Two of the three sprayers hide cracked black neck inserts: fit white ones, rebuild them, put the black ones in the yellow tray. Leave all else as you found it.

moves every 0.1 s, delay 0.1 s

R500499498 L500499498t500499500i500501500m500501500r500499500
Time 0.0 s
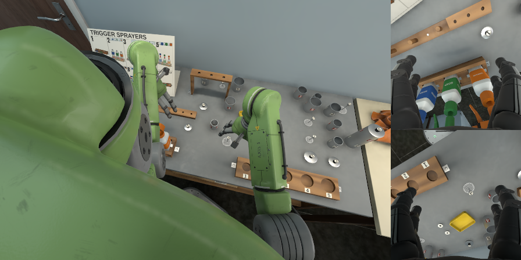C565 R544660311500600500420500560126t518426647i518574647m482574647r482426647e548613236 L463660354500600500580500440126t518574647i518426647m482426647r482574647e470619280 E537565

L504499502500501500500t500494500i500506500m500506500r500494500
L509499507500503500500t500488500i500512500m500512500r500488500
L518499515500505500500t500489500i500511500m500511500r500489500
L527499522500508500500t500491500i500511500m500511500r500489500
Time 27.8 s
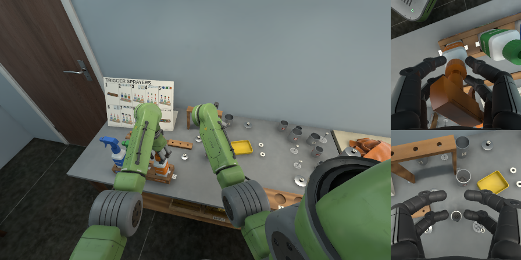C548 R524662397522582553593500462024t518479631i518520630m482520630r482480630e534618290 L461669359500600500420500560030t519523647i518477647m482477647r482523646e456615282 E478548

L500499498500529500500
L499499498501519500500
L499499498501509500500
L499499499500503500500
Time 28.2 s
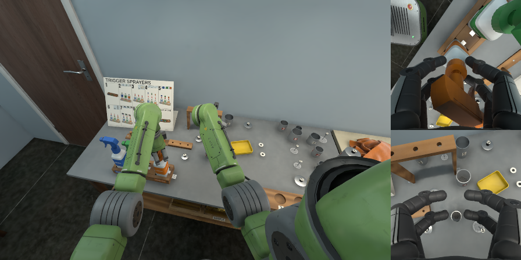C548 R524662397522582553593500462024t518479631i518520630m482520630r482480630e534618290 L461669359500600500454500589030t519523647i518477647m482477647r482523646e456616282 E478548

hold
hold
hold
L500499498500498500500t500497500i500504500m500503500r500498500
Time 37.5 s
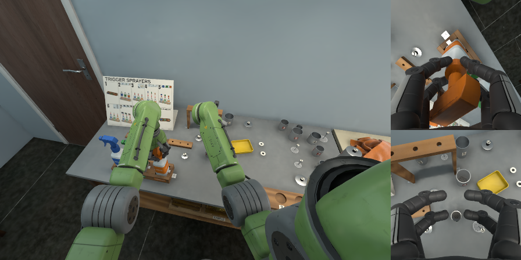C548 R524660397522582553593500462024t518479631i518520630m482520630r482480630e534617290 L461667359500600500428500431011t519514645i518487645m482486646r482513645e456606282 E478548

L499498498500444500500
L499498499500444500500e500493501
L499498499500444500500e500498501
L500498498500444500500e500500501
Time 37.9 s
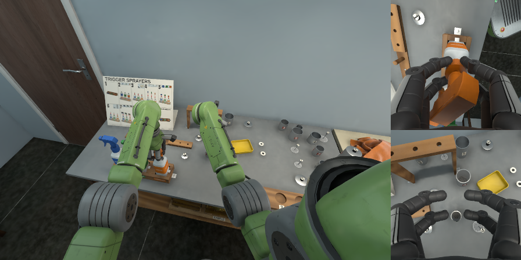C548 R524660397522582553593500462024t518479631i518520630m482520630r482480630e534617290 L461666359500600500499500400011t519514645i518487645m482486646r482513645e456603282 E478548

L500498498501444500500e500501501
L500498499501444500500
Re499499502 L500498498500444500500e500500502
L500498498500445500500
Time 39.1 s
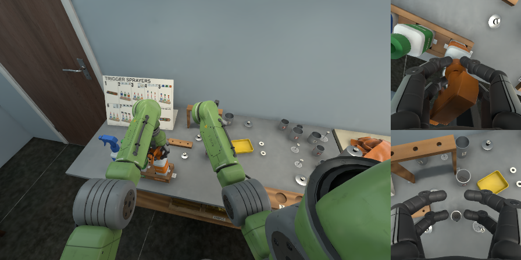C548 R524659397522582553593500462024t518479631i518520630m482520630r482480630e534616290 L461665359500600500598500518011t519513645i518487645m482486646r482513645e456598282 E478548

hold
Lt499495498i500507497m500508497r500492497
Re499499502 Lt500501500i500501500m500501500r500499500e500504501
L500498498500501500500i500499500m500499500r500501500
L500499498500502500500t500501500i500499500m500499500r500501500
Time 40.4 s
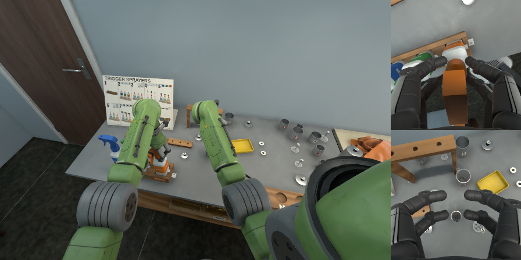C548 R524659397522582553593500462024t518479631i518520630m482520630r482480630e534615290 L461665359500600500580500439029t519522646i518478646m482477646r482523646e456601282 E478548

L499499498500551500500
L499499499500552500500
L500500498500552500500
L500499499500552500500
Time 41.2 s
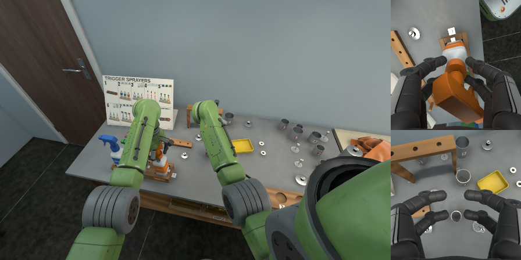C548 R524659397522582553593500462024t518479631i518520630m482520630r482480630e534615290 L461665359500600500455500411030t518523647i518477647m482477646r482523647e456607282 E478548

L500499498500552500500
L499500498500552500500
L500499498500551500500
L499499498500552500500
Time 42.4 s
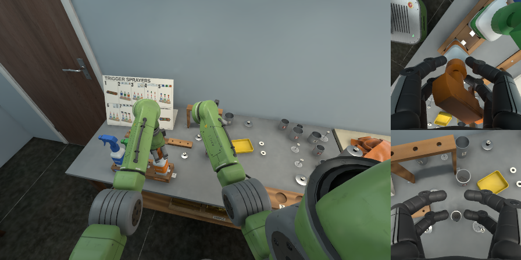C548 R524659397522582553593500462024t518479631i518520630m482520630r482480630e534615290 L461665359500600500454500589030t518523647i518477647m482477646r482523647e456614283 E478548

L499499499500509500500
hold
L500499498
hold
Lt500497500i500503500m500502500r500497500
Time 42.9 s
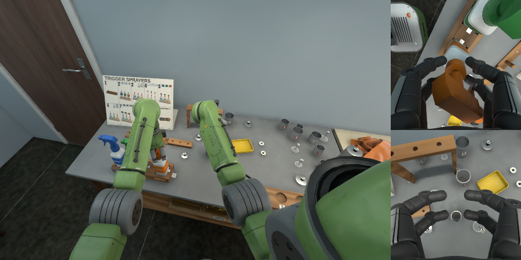C548 R524659397522582553593500462024t518479631i518520630m482520630r482480630e534615290 L461665359500600500465500594030t518523647i518477647m482477646r482523647e456614283 E478548

L500499499501498500500t500495500i500506500m500504500r500495500
L500499499500497500500t500495500m500504500r500495500
L499499498500497500500t500495500i500506500m500504500r500495500
L499499498t500496500m500504500r500495500
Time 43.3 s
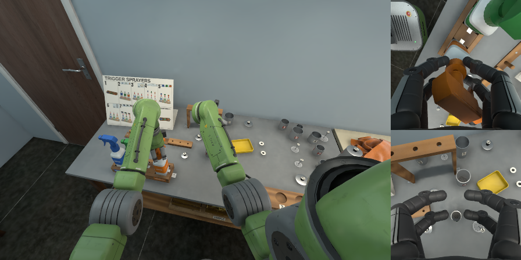C548 R524659397522582553593500462024t518479631i518520630m482520630r482480630e534615290 L461665359500600500463500593021t518518647i518481647m482480646r482519647e456614283 E478548

Li500501500m500504501
L500499499500499500500t500499499i500500499m500504500r500500499
L500500498500493500500t500494498i500510497m500506498r500492497
L500499498500485500500t500490496i500517493m500512494r500485494
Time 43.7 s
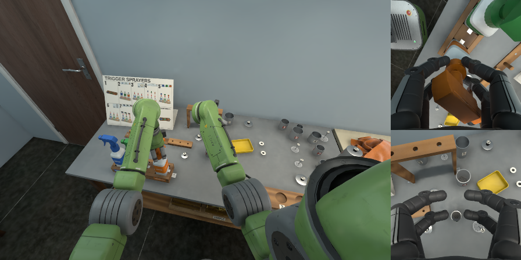C548 R524659397522582553593500462024t518479631i518520630m482520630r482480630e534615290 L461665359500600500461500592017t518516647i518483647m482483647r482517647e456614283 E478548

L500499498500472500500t500490496m500512495
L500498499500460500500
L500498499501451500500i500514495m500510496
L500498498501447500500i500515494r500486494
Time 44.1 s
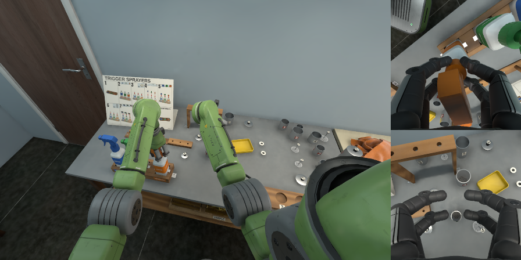C548 R524659397522582553593500462024t518479631i518520630m482520630r482480630e534615290 L461665359500600499425500566012t519513646i518486646m482485645r482514646e457613282 E478548

L500498499500445500500t500490496i500517493m500513495r500484493
L500498499500444500500t500489495i500519492m500515494r500482492
L500498499500444500500t500488495m500515493r500481492
L499498499500444500500
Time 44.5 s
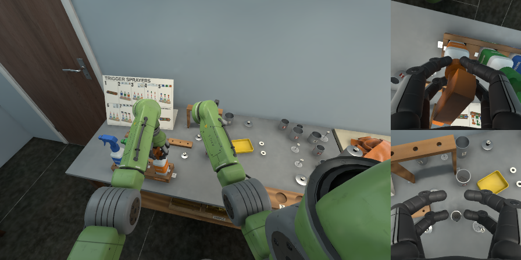C548 R524659397522582553593500462024t518479631i518520630m482520630r482480630e534615290 L461665359500600500400500493011t519513646i518486646m482486645r482514646e457609282 E478548

L499498499500444500500e499493501
L499498498501444500500m500514494
L500498499501444500500
L500498499500444500500
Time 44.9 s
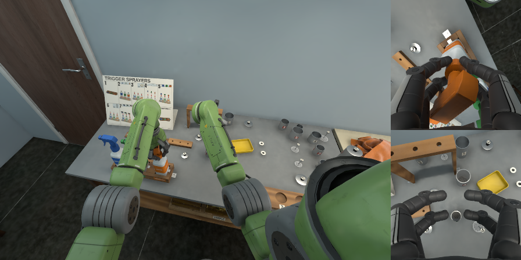C548 R524659397522582553593500462024t518479631i518520630m482520630r482480630e534615290 L461665359500600500435500424010t519512645i518486646m482487645r482514646e456607282 E478548

L500498499500445500500t499490496m500513495r500483493
L499498499500445500500
L499498498501444500500i500517493e499497500
L499498498501444500500e499501499
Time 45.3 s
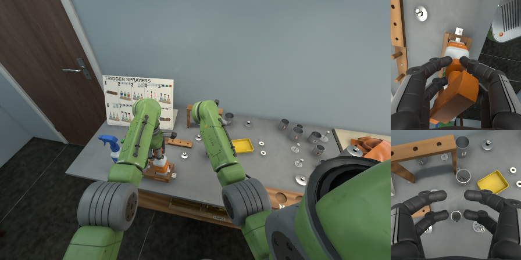C548 R524659397522582553593500462024t518479631i518520630m482520630r482480630e534615290 L461665359500600499509499400011t519513646i518486646m482486645r482514646e456602282 E478548

L500498499500444500500t499491496i501516493m501512495r501484493e500500500
L499498499500444500500m501511495e500499502
L499498499500444500500i501515494r501485494e500499501
Re499499502 L499497498500445500500i501515494e500501501
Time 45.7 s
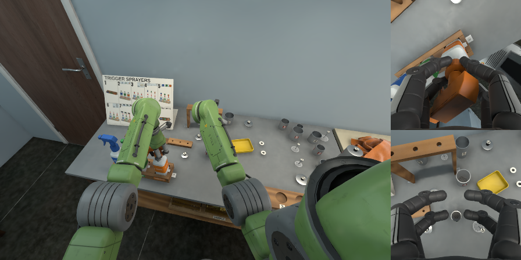C548 R524658397522582553593500462024t518479631i518520630m482520630r482480630e534615290 L461664359500600500577500437011t519513646i518486646m482486645r482514646e456602282 E478548

L499497499500451500500i501515494r501485494
L499497499500459500500
L500497498501471500500
L500498498500481500500
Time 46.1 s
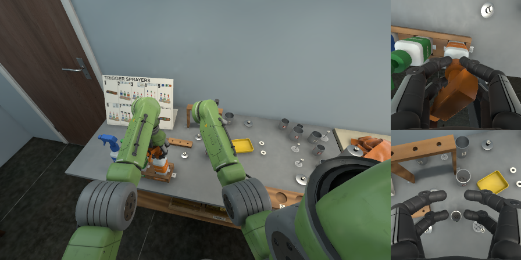C548 R524658397522582553593500462024t518479631i518520630m482520630r482480630e534615290 L461663359500600500600500497011t519513646i518486646m482486645r482514646e456601282 E478548

R499499499 L500499498500491500500t499493497i501514495m501509497r501487495
L499499499t499495498i501511496m501506498r501489496
Li501511496m501507498r501489496
Li501511496m501507497r501489496
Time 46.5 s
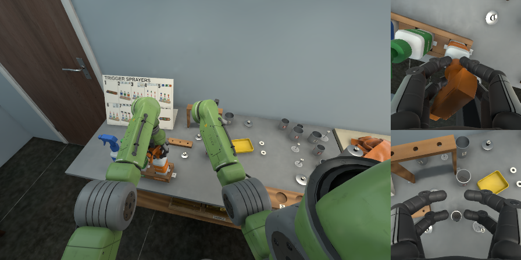C548 R524658397522582553593500462024t518479631i518520630m482520630r482480630e534615290 L461663359500600500600500509012t518513646i518486647m482486646r482514646e456599282 E478548

Re500494501 L500498498i501512495m501507497r501489496
L500494498
L500489498
Re499500502 L500485498500502500500t500494498i501512495m501508497r501489496e500499502
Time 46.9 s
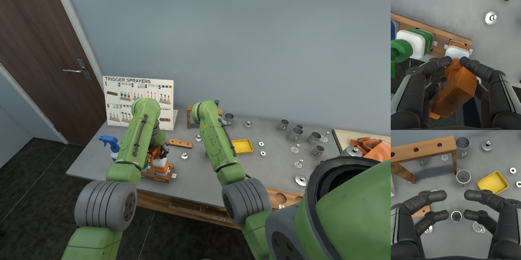C548 R524660397522582553593500462024t518479631i518520630m482520630r482480630e534615290 L461663359500600500600500508012t518513646i518486646m482485646r482514646e456600282 E478548

L500479499500504500500e500496502
L499481499i501513495m501509496r501488495e500494502
L499484499500502500500i501512495m501508496r501488495e500492503
L500492498i501512496m501507498r501489496e500496502
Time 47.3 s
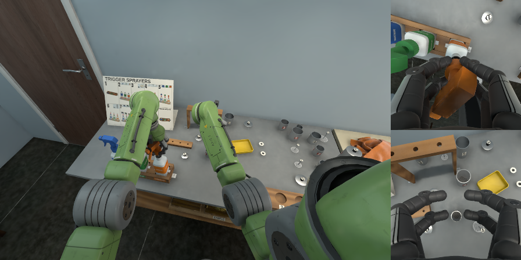C548 R524660397522582553593500462024t518479631i518520630m482520630r482480630e534615290 L461657359500600500600500505012t519513646i518486646m482486645r482514646e456598282 E478548

L500495498500501500500e500498502
hold
Li501512495m501507497r501490496
Lt499495498i501511496m501507497r501491496
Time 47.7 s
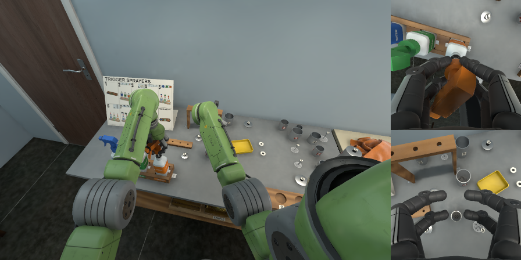C548 R524660397522582553593500462024t518479631i518520630m482520630r482480630e534615290 L461655359500600500600500503012t519513646i518485647m482485646r482514646e456598282 E478548

Lt499496498i501510496m501506498r501491497
Li501510496m501505498r501491497
Re500494502 L499498498t499495498i501511496m501506498r501490497
L499493499500502500500t499494497i501512495m501508497r501489495
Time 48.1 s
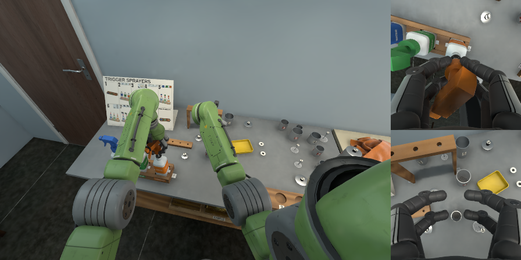C548 R524660397522582553593500462024t518479631i518520630m482520630r482480630e534615290 L461655359500600500600500504012t518514646i518486647m482485646r482515646e456598282 E478548

Re500496501 L499485499500503500500t499493497i501513495m501509497r501487495e500497503
L500476498500505500500i501513494m501509496r501488495e500494503
L500465498500506500500t500493497i501514494m501510496r501487495e500487505
Re499502502 L500456499500508500500i501514494m501510496r501487495e500476505
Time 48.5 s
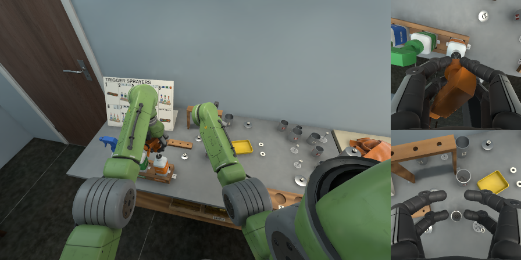C548 R524662397522582553593500462024t518479631i518520630m482520630r482480630e534615289 L461650359500600500600500498011t518513646i518486646m482486645r482514646e456598282 E478548

Re499505502 L499453498500509500500i501514495m501509496r501487495e500472506
L500456498500509500500t499491497i501516494m501511496r501485494e500477507
Re499502502 L500463498500508500500t499492497i501515494m501510496r501486494e500481507
L499473499500505500500t499491496i501517493m501512495r501484493e500485507
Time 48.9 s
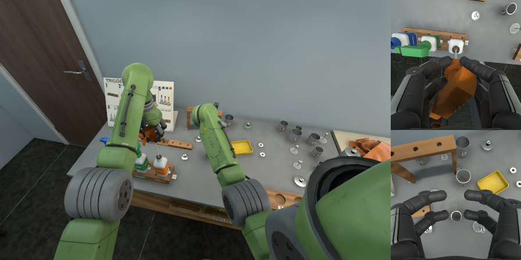C548 R524662397522582553593500462024t518479631i518520630m482520630r482480630e534616290 L461632359500600500599500486011t519513646i518486646m482486645r482514646e456589283 E478548

Re499500502 L498482498500503500500t499493497i501514494m501509496r501487495e499487504
L493493495499501500500i501514494m501509496r501487495e497495502
R499499498 L487498493499499500500i501514494m501509496r501487495e494501498
R494499495 L477502489500497500500i501514494m501510496r501487495e489505494
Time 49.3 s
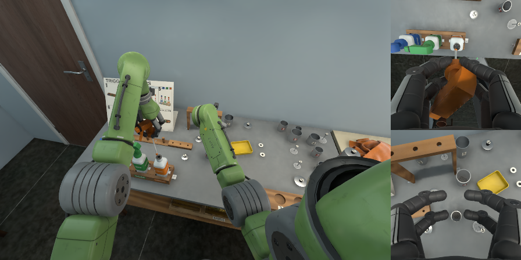C548 R524663397522582553593500462024t518479631i518520630m482520630r482480630e533617290 L460627358500600500598500482011t518513646i518486646m482486645r482514646e456585284 E478548

R487499492 L469504486500496500500i501514494m501510496r501487495
R477499487500499500500 L463507485500495500500i501514494m501510496r501487495
R469499482 L460509487500494500500i501514494m501510496r501487495
R461500478500499500500 L458511490500493500500i501514494m501509496r501487495
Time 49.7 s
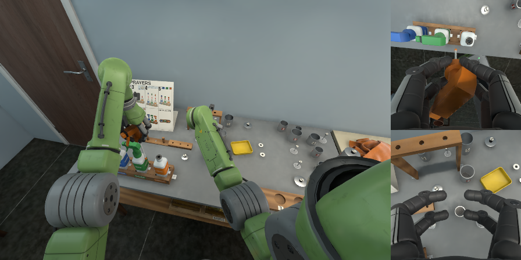C548 R519663394521582553593500463024t518479631i518520630m482520630r482480630e532617288 L449628354500600500599500487011t518513646i518486646m482486645r482514646e451587280 E478548

R457500477500499500500 L458512494500492500500i501514494m501509496r501487495
R455501475500499500500 L456511499500490500500i501514494m501509496r501487495
R454501475500498500500e486496495 L454508503500488500500i501514494m501510497r501487495e478507509
R454501475e485495496 L453499506500488501500i501515494m501511497r501486495e477499512
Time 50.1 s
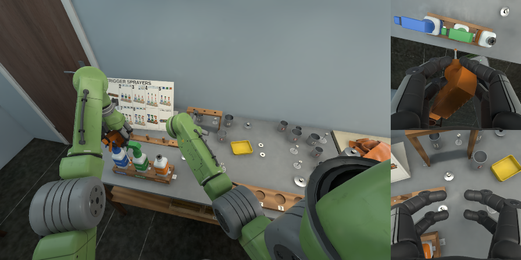C548 R500663384521582554593500464024t518479631i518520630m482520630r482480630e528618285 L429634352501600500600499501011t518513646i518486646m482486645r482514646e443590278 E478548

R454500475e484496498 L454490507500488501500t499491497i501517493m501513496r501484494
R455500475500499501500e482497499 L461483505500490501500t499490496i501519492m501515494r501482493e487490509
R455500475500498501500e490499500 L469482502501493501500i501519492m501515494r501482492e483484508
R460500477 L479484500501496500500t499492497i501515494m501510496r501486494e488485505
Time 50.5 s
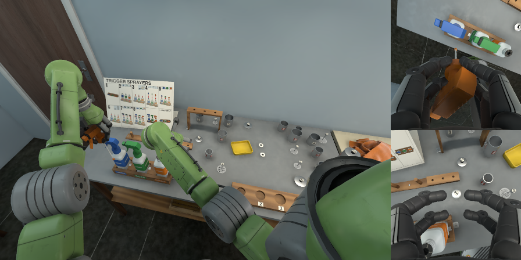C548 R481663374520582554594500466024t518479631i518520630m482520630r482480630e522616283 L412630355500600499599500517010t518513646i518486646m482486645r482514646e435587283 E478548

R465499480500499500500 L487487499500497500500t499495498i502511496m502506497r502490496
R473501484499499500500 L495494498t499496498i502510496m502505497r502491496
R479500488 Li502510497m502505498r502491497
R485500491 L502500499501500501500i502510496m502506498r502491496
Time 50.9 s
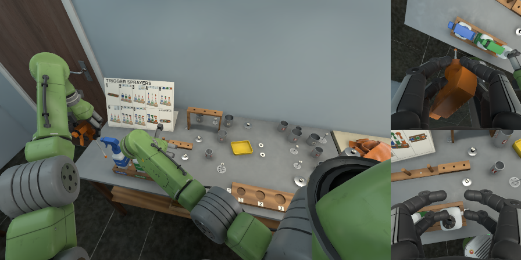C548 R467664366519582554595500467024t518479631i518520630m482520630r482480630e516615282 L406626355500600499598500520012t518513646i518486646m482485645r482514646e431583285 E478548

R490499493500499500500 L502499499t500493497i502513495m502509497r502488495
R495499496 Li502514494m502510496r502487495
R498499497 Li502514494m502510496r502487495
Li502514494m502510496r502487495
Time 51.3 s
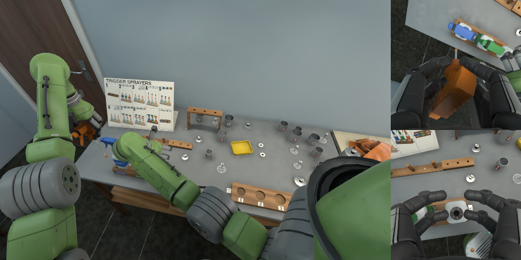C548 R463664364519582554595500468024t518479631i518520630m482520630r482480630e513615282 L406627355500600500598500520011t519513646i518486646m482486645r482514646e431583284 E478548

Li502514494m502509497r502487495
Lt499493497i502514494m502509497r502487495
Li502514494m502509497r502487495
Li502514495m502509497r502487495
Li502514494m502509496r502487495
